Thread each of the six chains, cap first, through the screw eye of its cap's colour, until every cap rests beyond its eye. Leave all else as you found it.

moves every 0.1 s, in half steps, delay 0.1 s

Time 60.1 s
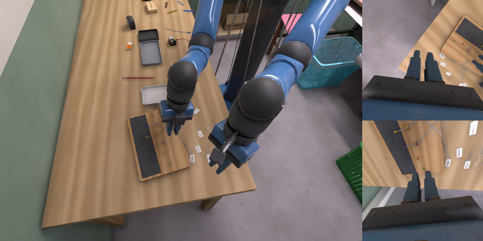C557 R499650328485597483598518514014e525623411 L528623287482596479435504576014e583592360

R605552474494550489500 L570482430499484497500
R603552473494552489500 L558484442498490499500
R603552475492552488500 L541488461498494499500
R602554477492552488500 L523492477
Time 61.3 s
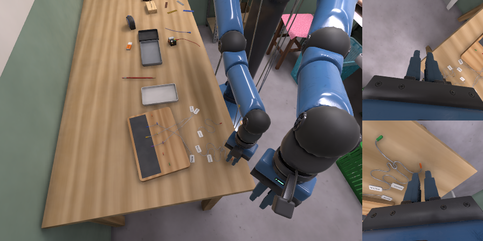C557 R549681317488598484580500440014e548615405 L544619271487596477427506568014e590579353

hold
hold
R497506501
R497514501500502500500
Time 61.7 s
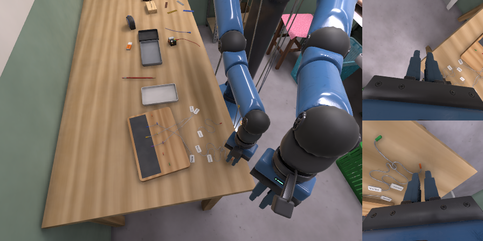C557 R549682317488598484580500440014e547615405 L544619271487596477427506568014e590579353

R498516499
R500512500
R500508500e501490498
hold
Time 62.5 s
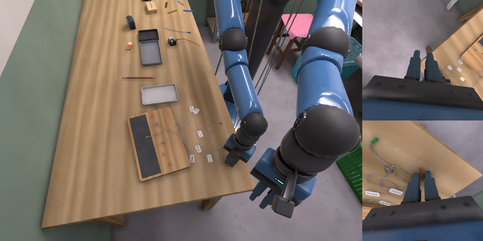C557 R549685316488598484579500439014e548612404 L545619271487596477427506568014e590579353

hold
hold
hold
hold
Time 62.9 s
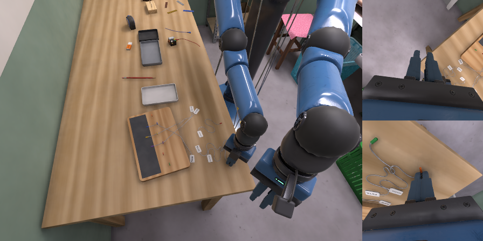C557 R549685316488598484579500439002e548612404 L545619271487596477427506568014e590579353

R499496502
R499486502
R500484500
hold
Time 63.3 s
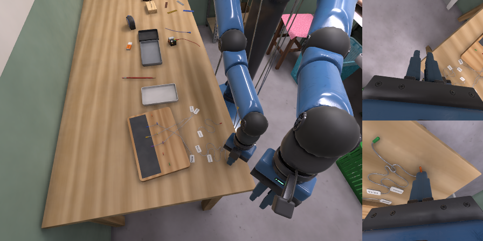C557 R549683317488598484579500439000e547613404 L545619271487596477427506568014e590579353

hold
hold
R499482502 L500486500
R494462504500498500500 L500470500
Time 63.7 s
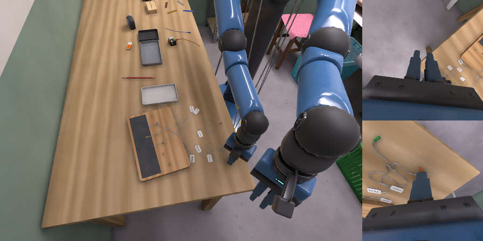C557 R549681317488598484579500439000e547614405 L545618271487596477427506568014e590578353

R480440515500492500500 L499454502497500501500
R464422528501484503500 L499446502
R448418540505464504500 L499454502
R435424548508444508500 L499466502
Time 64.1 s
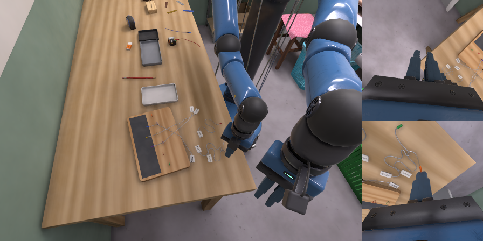C557 R541665322489598483588502452000e543623410 L545608271486596476427507568014e590571353

R428436556507434509500 L499484502
R423446562507430509500
R422454564498430514500
R424460565483434519500
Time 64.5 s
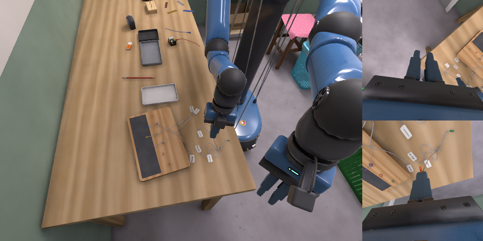C557 R525653335490597479599510501000e535633418 L544606271486596476427507568014e590570353

R420466570478436521500
R416470573482434527500
R415478576487432534500
R412488577495434537500
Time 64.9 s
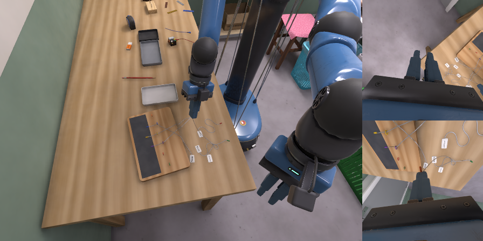C557 R506646351487590459583532546000e527646433 L544606271486596476427507568014e590570353

R412500577502432540500
R414512578508430541500
R426528570515430537500
R441546561522430534500
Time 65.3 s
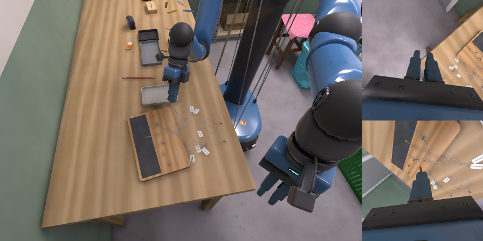C557 R488649367484588456536547581000e521652446 L544606271486596476427507568014e590570353

R462564547527426527500
R484580532533422519500
R499584517533432510500
R511582505530450502500
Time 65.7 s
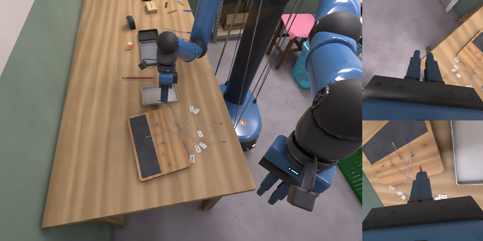C557 R483665375492595470480528594000e520654451 L544606271486596476427507568014e590570353

R511564500521472496500
R507538499512490497500
R503516499505498498500 L502498501
R502504501
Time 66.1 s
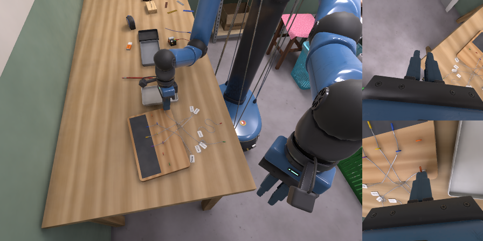C557 R485675375498598480468518593000e520653449 L544606271486596476427507568014e590570353

hold
hold
hold
hold
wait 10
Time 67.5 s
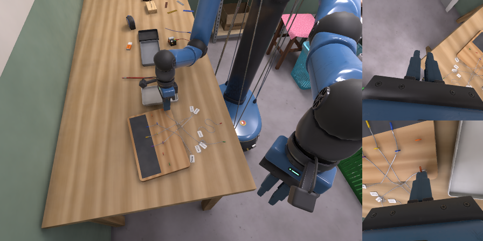C557 R485675375498598480468518593000e520653450 L545606271486596476427507568014e590570353

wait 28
R497500503
R485502515
R470506528503500499500
R466510529505500498500
R469514517506500496500
